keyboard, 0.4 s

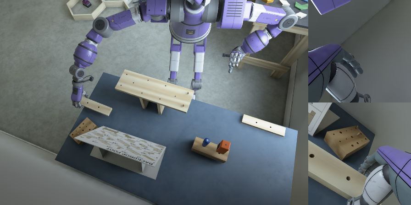R -539 1129 531, -1 100 0, -35 0 -94, 48, tips 16 14 124, 21 77 125, 4 77 125, -12 76 121. L 352 960 632, -36 2 -93, 15 99 -4, 45, tips 15 -17 124, 21 -76 125, 4 -77 125, -13 -76 122. Base. Camera 1194, -7 91 41, 100 8 0

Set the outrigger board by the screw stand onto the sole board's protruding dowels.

R> r6 x15
